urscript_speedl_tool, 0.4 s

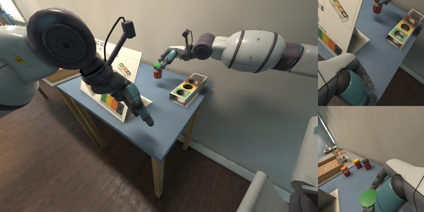R 1 269 646, -78 63 -7, -10 -1 100, 28, tips 21 23 153, 22 87 155, 9 56 79. L -34 267 238, 59 72 -37, 23 -59 -77, 4, tips 21 -41 153, 24 -76 155, 9 -55 93. Base. Head -40 42. Camera 407, 0 67 74, 100 0 0

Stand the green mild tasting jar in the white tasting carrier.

speedl(in_tool([-0.079, -0.181, -0.099, 0.16, 0.00, -0.15]), a=5) # right
rq_move(226) # right
set_thumb([0.000, 0.000, 0.000]) # right
set_index([0.000, 0.000, 0.000]) # right
set_middle([0.000, 0.000, 0.000]) # right
speedl(in_tool([0.000, 0.000, 0.000, 0.00, 0.00, 0.00]), a=5) # left
rq_move(245) # left
set_thumb([0.000, 0.000, 0.000]) # left
set_index([0.000, 0.000, 0.000]) # left
set_middle([0.000, 0.000, 0.000]) # left
set_base([0.000, 0.000, 0.000])
set_head([0.00, 0.00])
